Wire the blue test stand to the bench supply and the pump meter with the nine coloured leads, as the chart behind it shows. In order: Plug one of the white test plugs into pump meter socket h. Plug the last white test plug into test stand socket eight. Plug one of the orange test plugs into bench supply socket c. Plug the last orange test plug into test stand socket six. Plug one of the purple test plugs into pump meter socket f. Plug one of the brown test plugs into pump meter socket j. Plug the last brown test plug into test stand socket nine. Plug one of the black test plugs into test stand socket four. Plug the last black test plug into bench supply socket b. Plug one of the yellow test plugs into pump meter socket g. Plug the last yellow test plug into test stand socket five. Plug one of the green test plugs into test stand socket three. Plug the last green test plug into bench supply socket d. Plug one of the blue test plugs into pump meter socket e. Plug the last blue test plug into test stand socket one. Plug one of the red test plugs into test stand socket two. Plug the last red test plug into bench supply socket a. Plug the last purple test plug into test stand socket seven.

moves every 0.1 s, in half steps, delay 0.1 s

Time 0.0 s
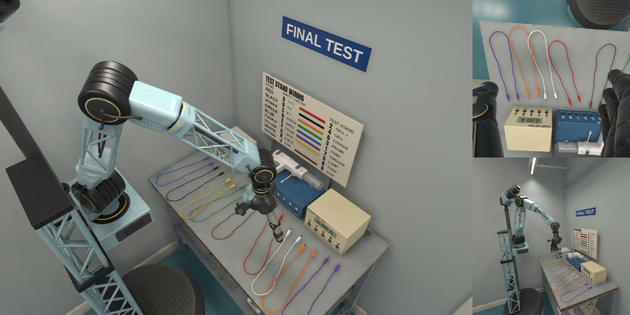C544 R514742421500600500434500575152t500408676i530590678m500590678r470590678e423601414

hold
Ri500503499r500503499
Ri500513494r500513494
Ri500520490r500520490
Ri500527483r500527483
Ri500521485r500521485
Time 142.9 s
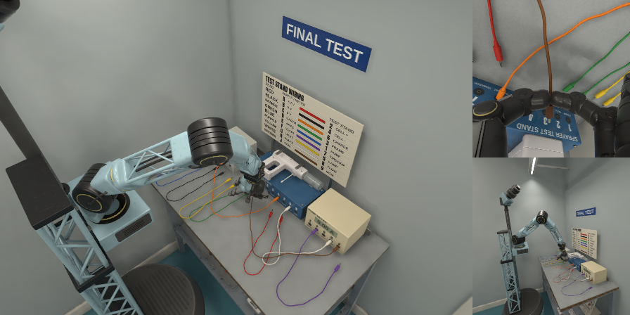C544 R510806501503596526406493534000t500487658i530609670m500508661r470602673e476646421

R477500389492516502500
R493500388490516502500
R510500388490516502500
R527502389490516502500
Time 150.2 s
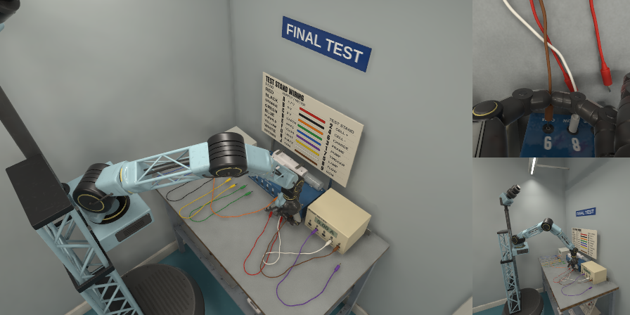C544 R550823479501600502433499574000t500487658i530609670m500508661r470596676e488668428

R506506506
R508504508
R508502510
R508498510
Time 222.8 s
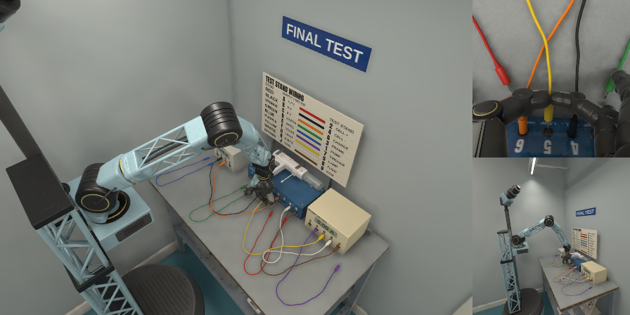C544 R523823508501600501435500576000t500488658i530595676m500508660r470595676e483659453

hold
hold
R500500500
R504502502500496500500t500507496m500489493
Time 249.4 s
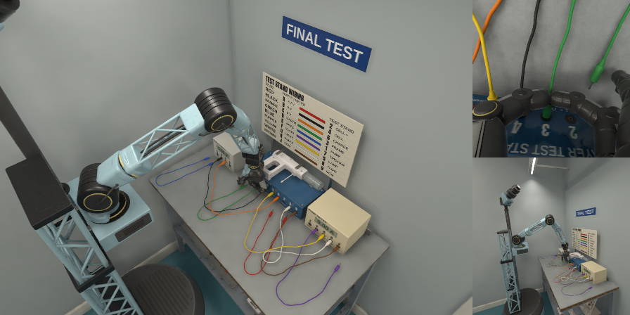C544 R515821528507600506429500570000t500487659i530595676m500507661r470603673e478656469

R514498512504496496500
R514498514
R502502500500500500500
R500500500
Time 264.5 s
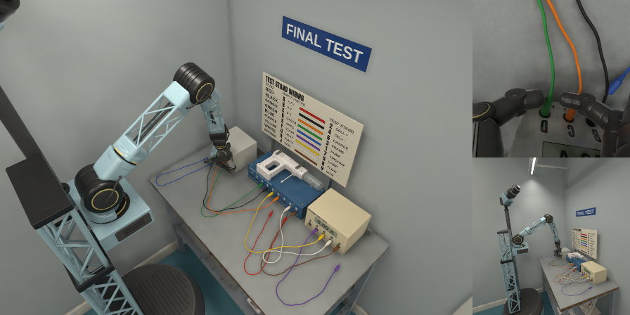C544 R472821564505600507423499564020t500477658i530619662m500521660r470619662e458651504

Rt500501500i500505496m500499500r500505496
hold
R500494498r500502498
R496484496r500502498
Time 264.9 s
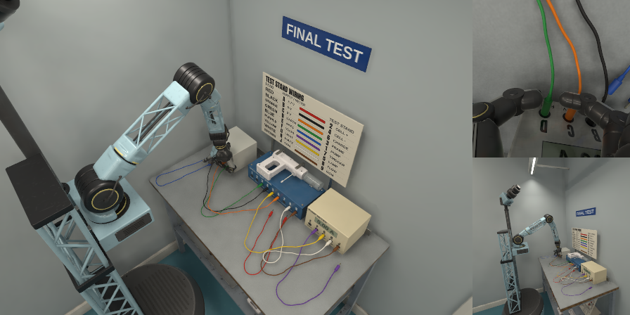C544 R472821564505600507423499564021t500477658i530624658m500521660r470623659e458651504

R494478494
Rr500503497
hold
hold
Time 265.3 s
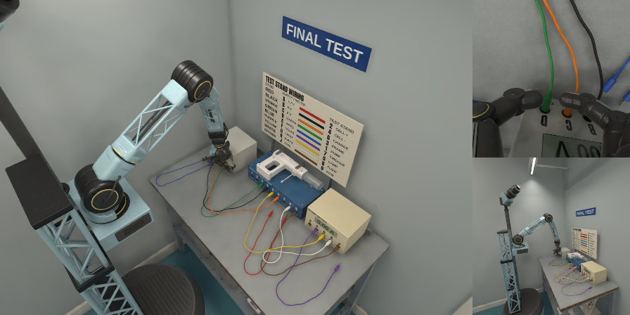C544 R472818563505600507423499564020t500477658i530624657m500520660r470622659e457648503

hold
Rr500504496
R500498500
R500486500
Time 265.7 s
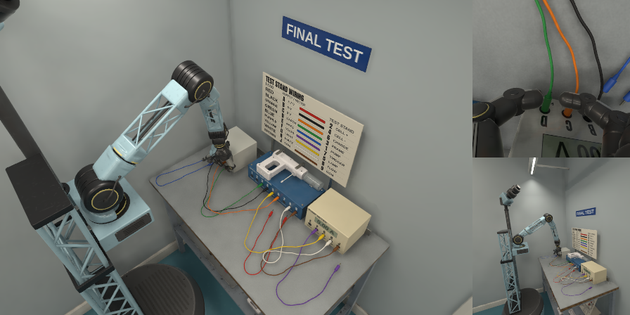C544 R472818564505600507423499564020t500477658i530624657m500520660r470622659e457648503

R498468500
R486450508500506500500
R469442519500512502500
R441454536500522506500
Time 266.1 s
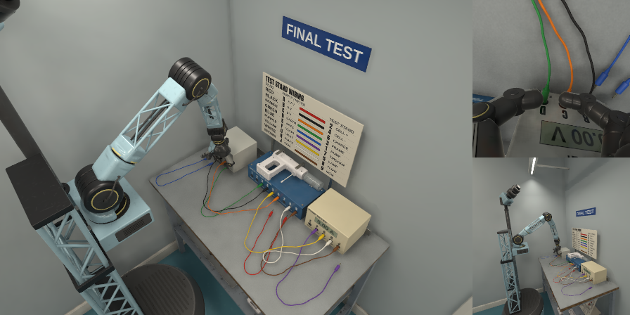C544 R470811565505600507424499566020t500477658i530624657m500520660r470622659e455644500

R417472547500532508500
R412490551500534508500
R419496547500530508500
R443498532502522506500
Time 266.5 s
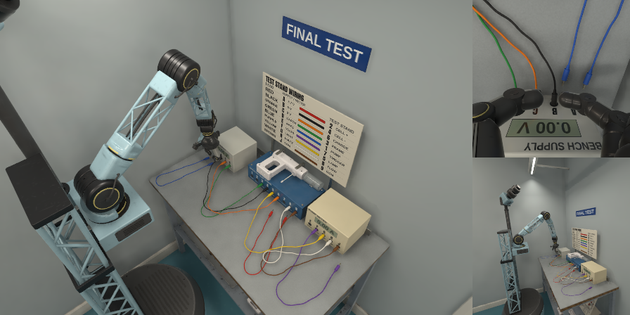C544 R454805574502600507440495580020t500477658i530624657m500520660r470622659e446639506

R465498519502514504500
R482500509500508502500
R494500502
R500500500500500502500
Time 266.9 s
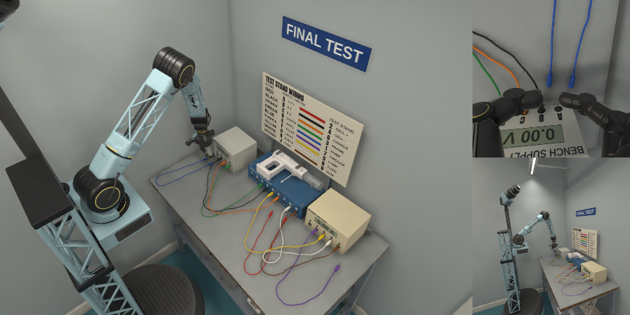C544 R447805577500600507448494585020t500477658i530624657m500520660r470622659e441638510

hold
hold
R498516502498494498500
R498534502496488496500
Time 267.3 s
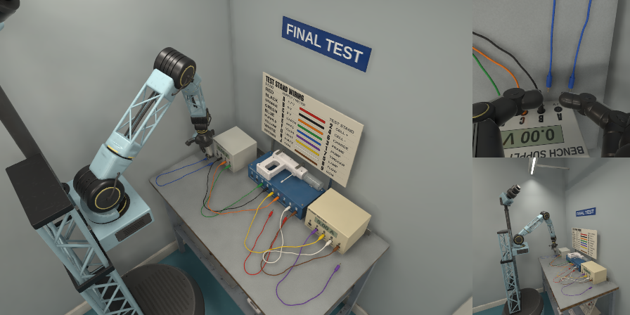C544 R447805578500600507448493585020t500477658i530624657m500520660r470622659e442639510

R496558502494480496500
R496574504494478494500
R496580502496482496500
R496574502498488496500
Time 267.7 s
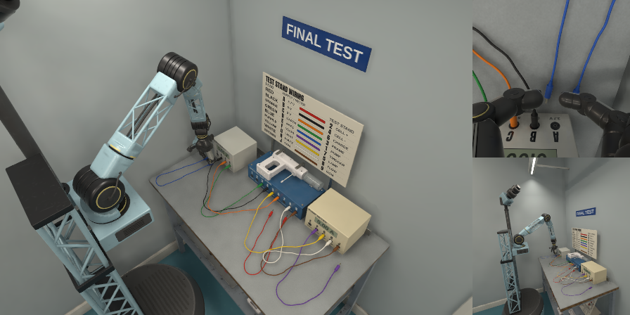C544 R446818578502600503437499578020t500477658i530624657m500520660r470622659e442646517

R498554500
R498534500
R500514500
R502504500500500500500
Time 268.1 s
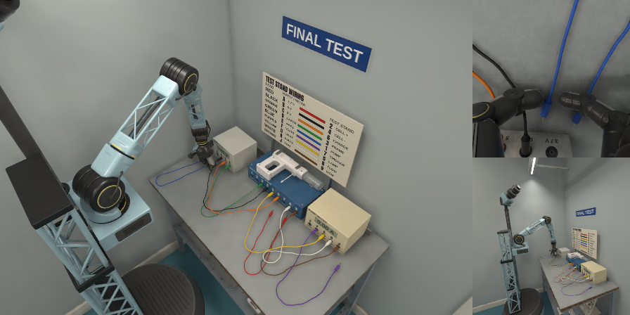C544 R446828578503600503434500575020t500477658i530624657m500520660r470622659e441655524

hold
hold
Rt500502500m500499500r500502498
Rt500505500m500495500
hold
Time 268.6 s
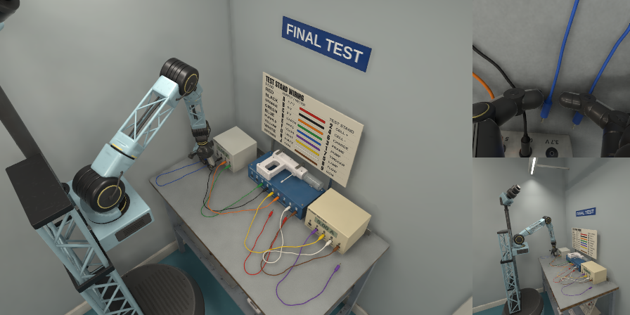C544 R446828578503600502434500575019t500478658i530624657m500520660r470622660e441656525

Rt500504500m500495500r500503497
Rt500503500m500495500
Rt500503500m500495500
Rt500504500m500495500
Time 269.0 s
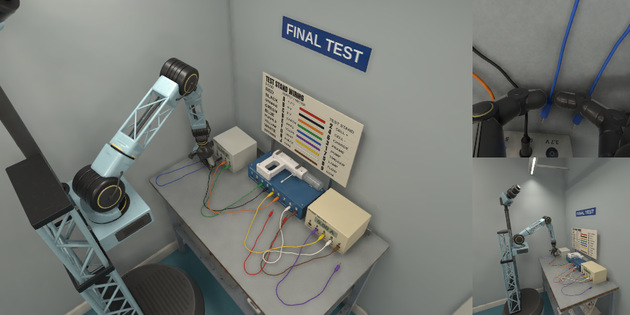C544 R446828578503600502434500575008t500482658i530624657m500514660r470621661e441656525

Rt500504500m500495500
Rt500504499m500495500
Rt500505499m500495500
Rt500500499m500499500
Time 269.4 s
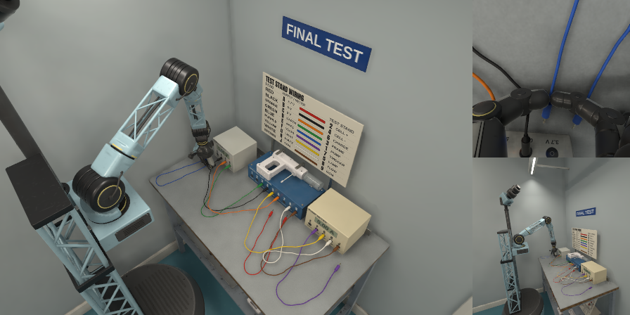C544 R446828578503600502434500575000t500486658i530624657m500508660r470620661e441656525

Rt500503498i500498502m500495497r500503497
Rt500506497i500494505m500491495r500499501
Rt500508496i500493506m500489493r500495504
Ri500492506r500493505
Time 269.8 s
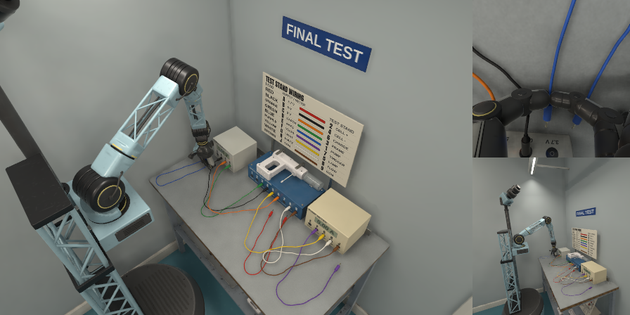C544 R446828578503600502434500575000t500487658i530621660m500507660r470619662e441656525

Ri500492506m500488493r500493506
Ri500492506r500492505e490498506
Ri500492505r500493505e478494513
Rt500508495i500492505m500487492r500496503e471494519
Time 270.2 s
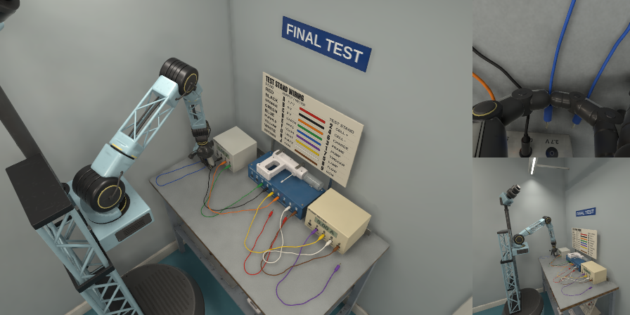C544 R446828578502600503434499575000t500487658i530614666m500507660r470611668e441655525

Ri500492505e469494521
Ri500492505e467496523
R502502498e465496521
Re465498521
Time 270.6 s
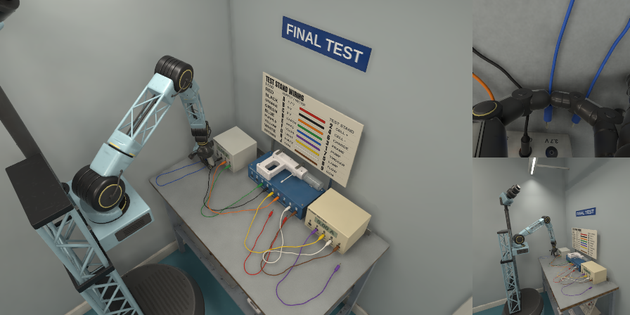C544 R445828578502600504434498575000t500487658i530610668m500507660r470610669e436654528

R502496498i500492505r500498501
R502482498
R502456498i500492505e478464491
R498416498i500493504r500497502
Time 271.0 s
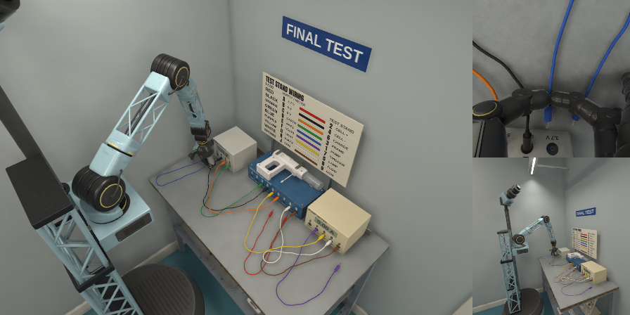C544 R446826578502600503434499575000t500487658i530604672m500507660r470607671e433652529

R494388494
R487380482
R479394469
R467424455498500502500i500498500r500501499
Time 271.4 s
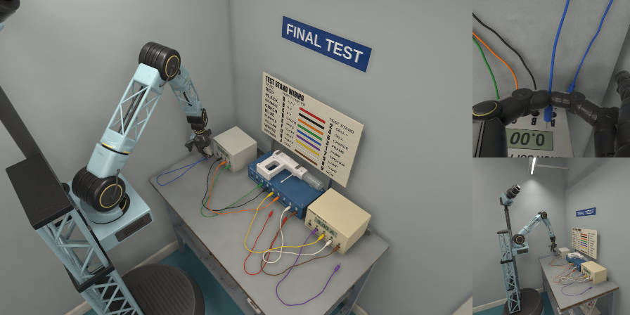C544 R444804576503600503434500575000t500487658i530599675m500507660r470605672e427636520

R458448441496500502500
R454454431496502502500i500498501r500500499
R452438433496502502500i500498501r500497501
R456410439r500495502
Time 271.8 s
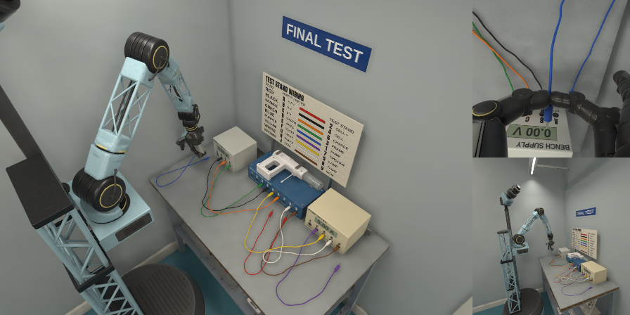C544 R435792564502600502434500576000t500487658i530597675m500507660r470604672e421623510

R464388449498500504500r500494503
R473374459r500494503
R477370467i500499500r500494503
R479366471496500502500
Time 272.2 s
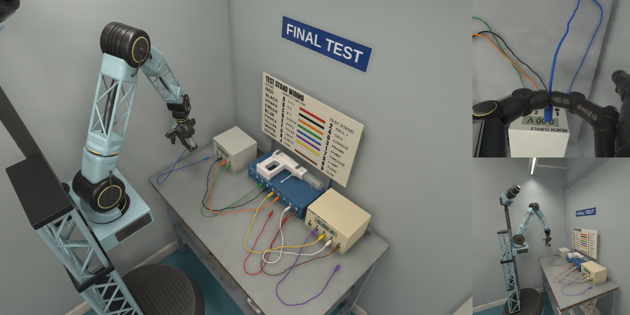C544 R429769554501600502434499575000t500487658i530595676m500507660r470598675e412607491

R479362473
R481360475
R481358475
R481358477
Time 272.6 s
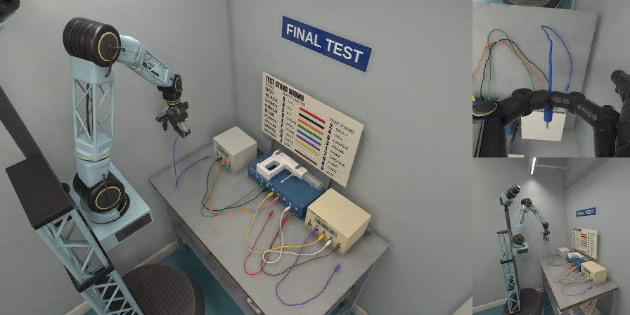C544 R425740548501600501434500575000t500487658i530594676m500507660r470595676e397594469

R481354477
R485362478
R487374480
R490392484
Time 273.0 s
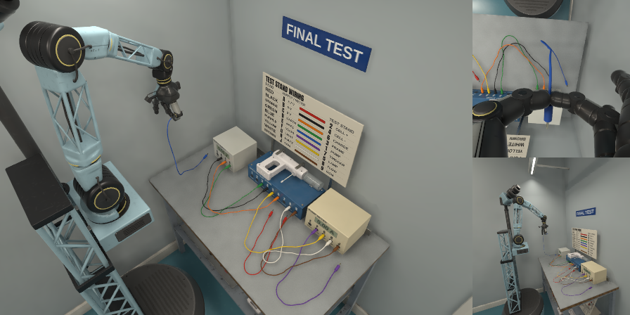C544 R421712543501600501434500575000t500487658i530594676m500507660r470595677e380588451

R492406486
R492414486
R492416488
R492416488
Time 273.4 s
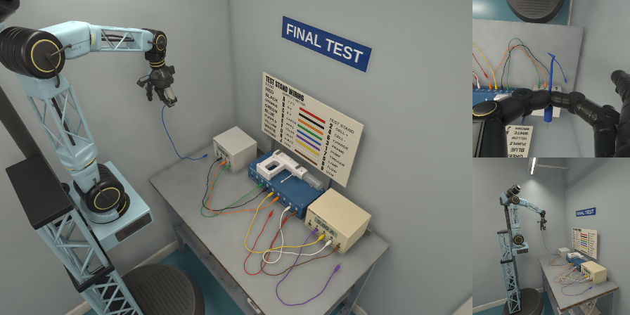C544 R419692540501600501434500575000t500487658i530594676m500507660r470595677e370588442

R492416488
R492418488
R492424488
R494438490
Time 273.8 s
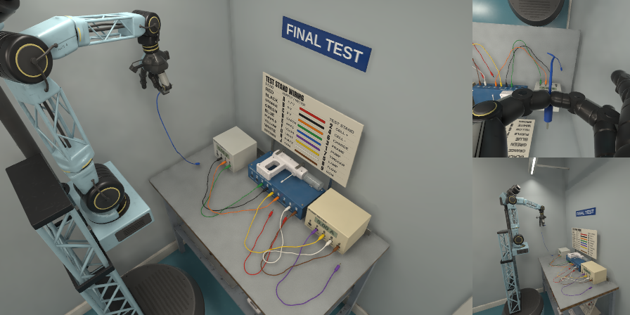C544 R417675537501600501434500575000t500487658i530594676m500507660r470595677e364588436

R496458494
R500478496
R500492498
hold
